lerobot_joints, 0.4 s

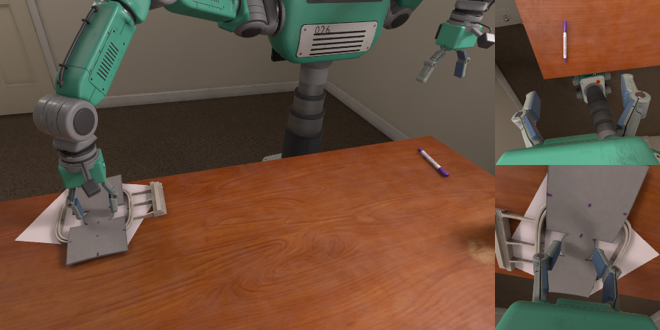R joints 130 55 -16 62 -21 -52 -39, 403 -791 25, 0 0 -100, -4 -100 0, 54. L joints 149 1 37 101 -23 -55 46, 448 69 237, 0 0 -100, 0 -100 0, 116. Torso joints 223. Camera 969 -706 504, -74 34 -58, 39 92 5
{"right_j1.pos": 129.5, "right_j2.pos": 54.9, "right_j3.pos": -16.1, "right_j4.pos": 62.2, "right_j5.pos": -21.2, "right_j6.pos": -52.2, "right_j7.pos": -39.1, "right_grip.pos": 47, "left_j1.pos": 148.7, "left_j2.pos": 0.7, "left_j3.pos": 36.7, "left_j4.pos": 101.2, "left_j5.pos": -22.8, "left_j6.pos": -55.2, "left_j7.pos": 45.7, "left_grip.pos": 100, "t1.pos": 223.2}

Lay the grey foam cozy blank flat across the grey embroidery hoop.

{"right_j1.pos": 136.8, "right_j2.pos": 53.3, "right_j3.pos": -20.6, "right_j4.pos": 64.7, "right_j5.pos": -21.9, "right_j6.pos": -54.3, "right_j7.pos": -38.6, "right_grip.pos": 94, "left_j1.pos": 148.8, "left_j2.pos": 0.8, "left_j3.pos": 36.7, "left_j4.pos": 101.3, "left_j5.pos": -22.8, "left_j6.pos": -55.2, "left_j7.pos": 45.7, "left_grip.pos": 100, "t1.pos": 223.2}
